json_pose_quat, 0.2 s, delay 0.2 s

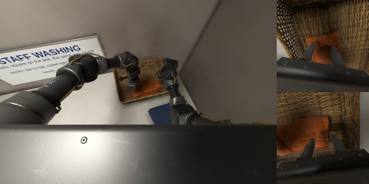R 596 -183 110, 19 6 -98, 28 -96 0, 52. L 528 35 98, 7 1 -100, 99 -14 7, 49. Base. Head 0 63. Camera 113 0 818, 45 0 -89, 0 -100 0
{"right": {"position": [0.596, -0.183, 0.110], "rotation": [0.015, -0.985, -0.143, -0.100], "gripper": 0.052}, "left": {"position": [0.528, 0.035, 0.098], "rotation": [0.019, 0.753, 0.657, 0.028], "gripper": 0.049}, "base": [0.000, 0.000, 0.000], "head": [0.000, 1.099]}

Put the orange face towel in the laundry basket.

{"left": {"position": [0.528, 0.035, 0.090], "rotation": [0.012, 0.687, 0.726, 0.016]}, "head": [-0.002, 1.098]}
